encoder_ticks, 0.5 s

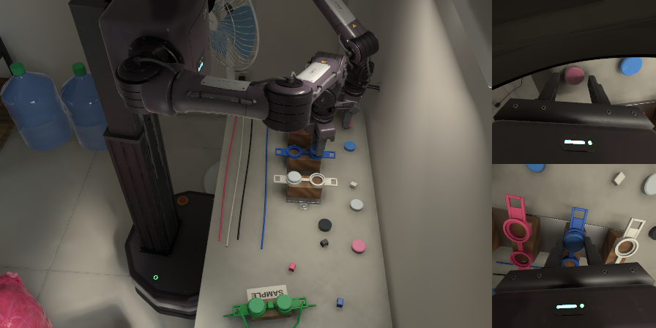R joints 93 7 -110 86 -71 4 148, 457 17 93, 1 0 -100, 36 -93 0, 35. L joints 91 31 -122 76 -60 8 128, 547 221 30, 0 0 -100, -15 -99 0, 50. Torso joints 762. Base. Camera 425 -903 1057, -13 64 -76, 98 19 -1
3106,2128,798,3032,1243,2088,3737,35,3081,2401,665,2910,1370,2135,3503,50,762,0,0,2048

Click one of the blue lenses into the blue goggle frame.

3085,2121,786,3012,1259,2076,3725,25,3079,2398,665,2904,1370,2138,3501,50,762,0,0,2048
